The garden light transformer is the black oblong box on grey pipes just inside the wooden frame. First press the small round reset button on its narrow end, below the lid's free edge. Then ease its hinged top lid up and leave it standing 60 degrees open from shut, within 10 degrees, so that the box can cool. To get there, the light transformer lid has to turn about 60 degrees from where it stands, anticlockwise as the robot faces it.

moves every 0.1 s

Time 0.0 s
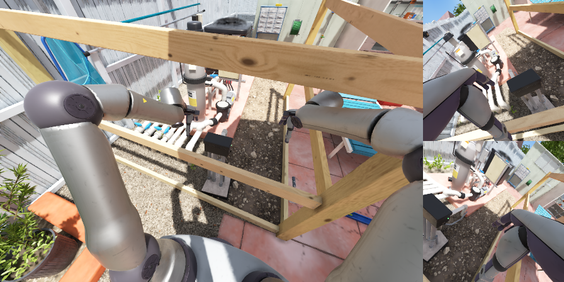C547 R583617373500600500518500598106t516488636i528615637m506616638r482616634 L470625390500600500482500402106t517512636i528385637m505384638r482384634

hold
R497509505499502503500
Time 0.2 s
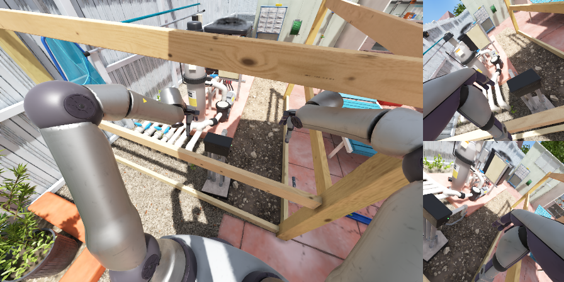C547 R583617374499600500518500598106t516488636i528615637m505616638r482616634 L470625390500600500482500402106t517512636i528385637m505384638r482384634

R491523512498505508500
R486535518498508511500
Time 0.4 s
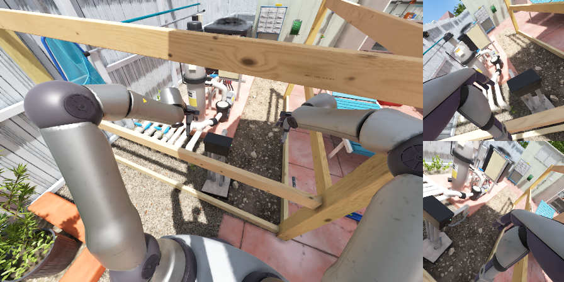C547 R580623377492600499523503597106t516488636i528615637m505616638r482616634 L470625390500600500482500402106t517512636i528385637m505384638r482384634

R484540520498510513500
R484542520497510513500
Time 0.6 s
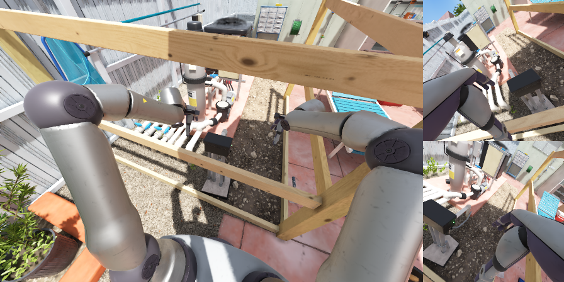C547 R576632381482598497530508595106t516488636i528615637m505616638r482616634 L470625390500600500482500402106t517512636i528385637m506384638r482384634

R483543520497510513500
R482543519498510513500
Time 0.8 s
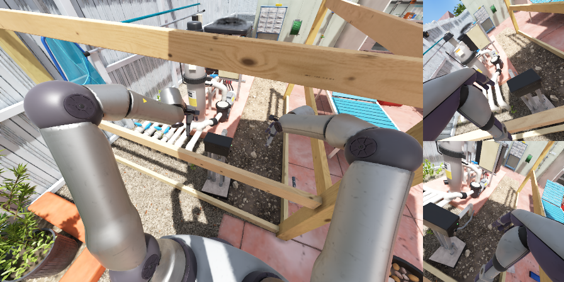C547 R572642385472596496536514592106t516488636i528615637m506616638r482616634 L470625390500600500482500402106t517512636i528385637m506384638r482384634

R482543518498510513500
R481543519498510513500
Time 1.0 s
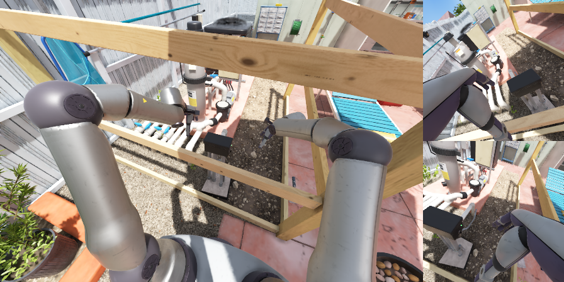C547 R571650391462592498542520588106t516488636i528615637m505616638r482616634 L474623393500600500480500402106t517512636i528385637m505384638r482384634

R481542519498510513500
R481544519498511513500
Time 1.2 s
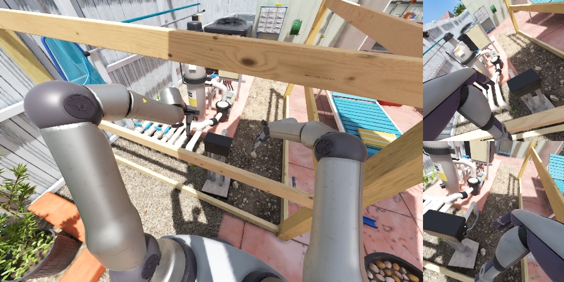C547 R564658393455589498544524586106t516488636i528615637m505616638r482616634 L470625390500600500482500402106t517512636i528385637m505384638r482384634

R482544518498511512500
R482542517498511511500
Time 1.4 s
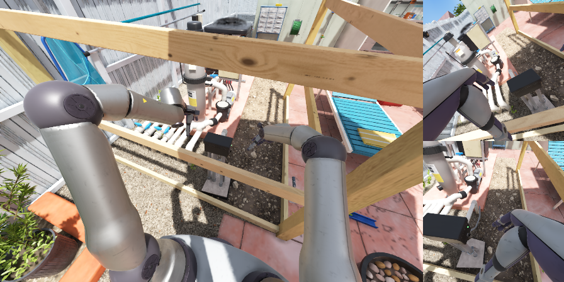C547 R558670398445583501550532581106t516488636i528615637m505616638r482616634 L470625390500600500482500402106t517512636i528385637m506384638r482384634

R481544518498511511500
R481544518499511512500
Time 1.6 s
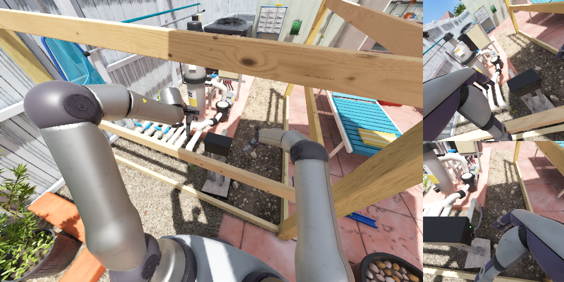C547 R553680402438578504553538576106t516488636i528615637m505616638r482616634 L470625390500600500482500402106t517512636i528385637m505384638r482384634

R481543517499512512500
R480544516499512511500
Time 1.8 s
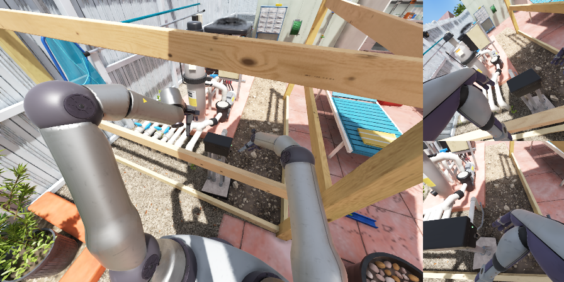C547 R549689406432572510556544570106t516488636i528615637m505616638r482616634 L470625390500600500482500402106t517512636i528385637m506384638r482384634

R480545515500512511500
R480544513500512511500
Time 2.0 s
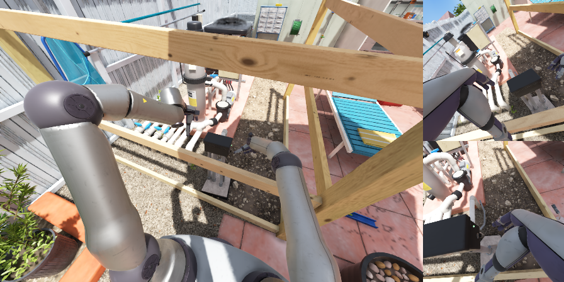C547 R544699409427566515558549565106t516488636i528615637m505616638r482616634 L470625390500600500482500402106t517512636i528385637m506384638r482384634

R479544512500512512500
R480541510500511511500
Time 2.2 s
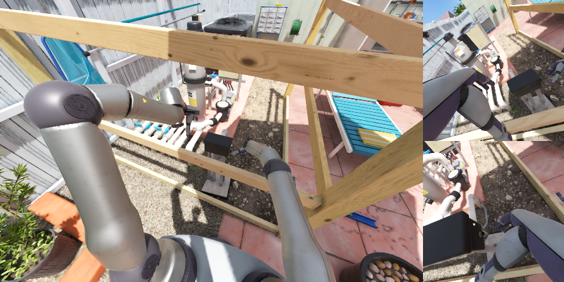C547 R539708412423559522559555559106t516488636i528615637m506616638r482616634 L470625390500600500482500402106t517512636i528385637m506384638r482384634

R484534507500510509500
R490521504501506506500
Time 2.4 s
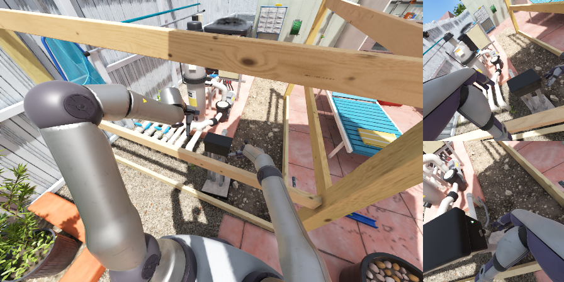C547 R536713413421556526559558556106t516488636i528615637m505616638r482616634 L470625390500600500482500402106t517512636i528385637m506384638r482384634

R496509501
R500501500500501501500
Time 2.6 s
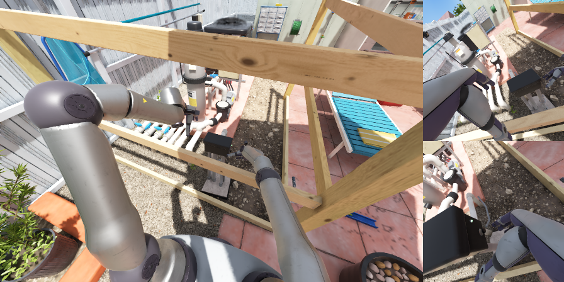C547 R535716413420554528559559556106t516488636i528615637m506616638r482616634 L470625390500600500482500402106t517512636i528385637m505384638r482384634

hold
hold
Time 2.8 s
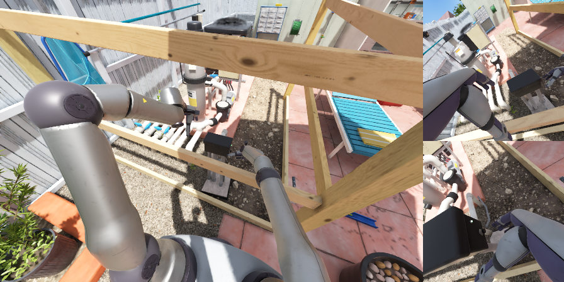C547 R535715413420553528559559555106t516488636i528615637m505616638r482616634 L470625390500600500482500402106t517512636i528385637m506384638r482384634

R500501500
R499500500
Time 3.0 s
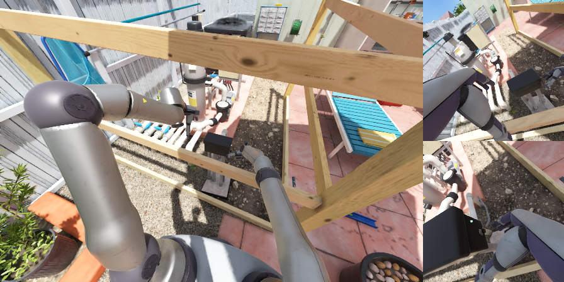C547 R535715413420553528559559555106t516488636i528615637m506616638r482616634 L470625390500600500482500402106t517512636i528385637m505384638r482384634

R495499501501499499500
R490496502501498499500
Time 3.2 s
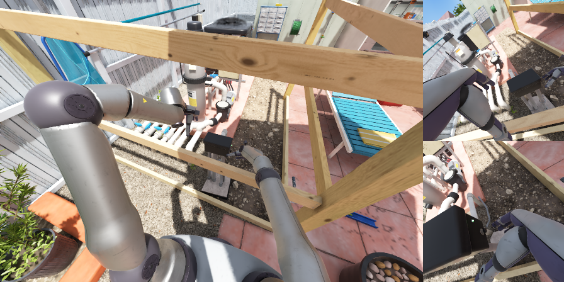C547 R534715413420553528559559556106t516488636i528615637m505616638r482616634 L470625390500600500482500402106t517512636i528385637m506384638r482384634

R488497501501498500500
R488497502
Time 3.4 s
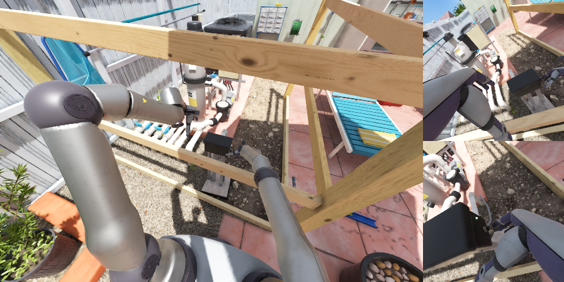C547 R531714414420553527558558557106t516488636i528615637m505616638r482616634 L470625390500600500482500402106t517512636i528385637m506384638r482384634

R489499503501499500500
R490500503502499500500
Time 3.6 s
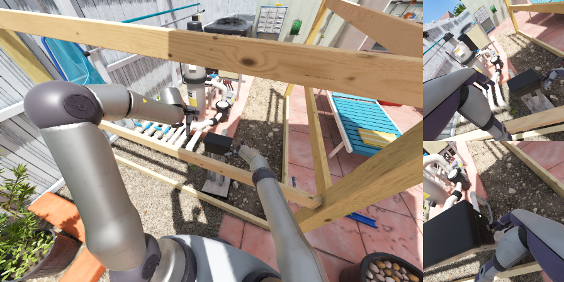C547 R529714414420553527557558558106t516488636i528615637m506616638r482616634 L470625390500600500482500402106t517512636i528385637m506384638r482384634

R491501503502499500500
R491501502
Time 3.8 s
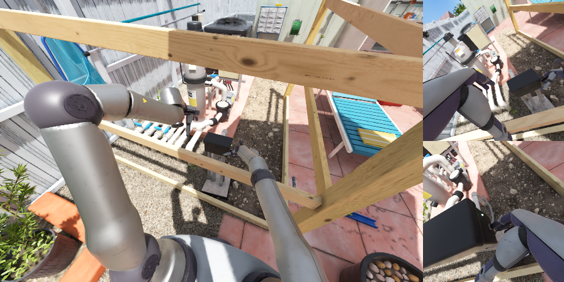C547 R527714415420553527557557559106t516488636i529616637m506616638r482616634 L470625390500600500482500402106t517512636i528385637m505384638r482384634

R495500501501499500500
hold
